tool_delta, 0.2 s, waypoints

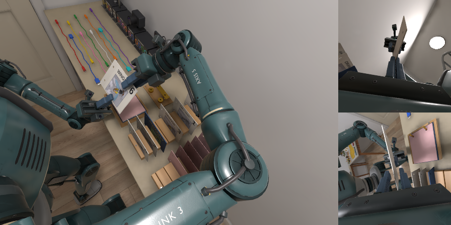R -65 414 342, -69 72 -6, 63 64 43, 26. L -129 481 335, 70 -71 6, -62 -64 -45, 1. Base. Camera 665, 12 85 52, 99 -14 0

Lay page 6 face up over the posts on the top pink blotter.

R500500473500500500500 L500494485508500497499 B500500500
